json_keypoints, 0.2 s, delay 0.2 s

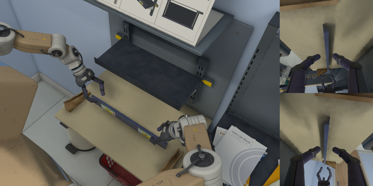R 490 -165 851, 6 54 -84, -100 0 -8, 32, tips 0 -25 146, 0 25 146. L 491 156 850, 5 -54 -84, 100 -1 7, 32, tips 0 25 146, 0 -24 146. Camera 3 -418 1811, 51 36 -78, 59 -80 2
{"right": {"points": [482.2, -230.6, 951.2, 516.2, -165.2, 852.9, 463.8, -165.4, 848.7], "thumb": [0.0, -24.6, 145.6], "index": [0.0, 24.5, 146.4]}, "left": {"points": [484.3, 221.0, 951.0, 516.9, 156.0, 852.1, 464.7, 156.5, 848.4], "thumb": [0.0, 24.9, 145.9], "index": [0.0, -24.0, 146.2]}}

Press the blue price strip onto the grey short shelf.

{"right": {"points": [483.6, -230.7, 947.7, 518.1, -165.0, 849.7, 465.4, -165.1, 845.4], "thumb": [0.0, -24.2, 145.5], "index": [0.0, 24.7, 146.5]}, "left": {"points": [484.3, 220.5, 947.7, 517.5, 155.8, 848.8, 465.3, 156.1, 844.9], "thumb": [0.0, 24.1, 145.8], "index": [0.0, -23.6, 145.9]}}
